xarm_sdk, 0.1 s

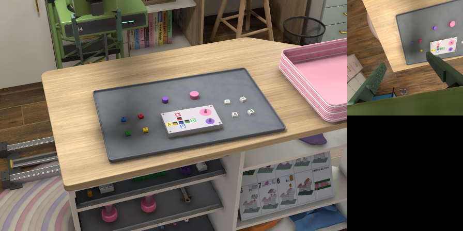R 767 -71 303, 0 0 -100, 0 100 0, 104. Base. Camera 1984 -244 1004, -74 24 -63, 31 95 0
arm.set_servo_cartesian([766.9, -71.1, 302.7, -180.0, 0.0, -180.0])
arm.set_gripper_position(850)
base.move(0.0, 0.0, 0.0)

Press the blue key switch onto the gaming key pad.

arm.set_servo_cartesian([767.0, -71.1, 302.9, -180.0, 0.0, -180.0])
